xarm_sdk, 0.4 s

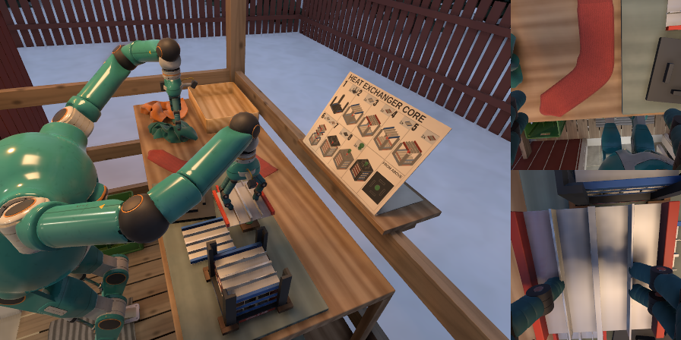R 588 -211 183, 0 0 -100, -99 -11 0, 61, tips 0 -39 145, 12 39 147, -12 40 147. L 439 207 244, 0 0 -100, 0 -100 0, 126, tips 0 75 145, 12 -74 147, -12 -74 147. Camera 436 -808 770, 23 75 -61, 96 -26 4
right.set_servo_cartesian([588.3, -210.9, 183.5, -179.8, 0.1, -83.8])
right.set_gripper_position(413)
right.move_thumb(0.0, -38.9, 145.1)
right.move_index(11.5, 39.4, 146.9)
right.move_middle(-11.5, 39.5, 146.6)
left.set_servo_cartesian([439.0, 207.1, 244.3, 179.9, 0.0, 0.0])
left.set_gripper_position(850)
left.move_thumb(0.0, 75.1, 145.4)
left.move_index(11.5, -74.0, 146.6)
left.move_middle(-11.5, -74.0, 146.6)

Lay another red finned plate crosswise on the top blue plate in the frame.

right.set_servo_cartesian([573.7, -295.2, 187.3, -180.0, 0.0, -83.8])
right.set_gripper_position(312)
right.move_thumb(0.0, -2.6, 133.3)
right.move_index(11.5, 10.4, 139.9)
right.move_middle(-11.5, 9.5, 139.7)
left.set_servo_cartesian([439.0, 206.9, 244.3, 180.0, 0.0, 0.0])
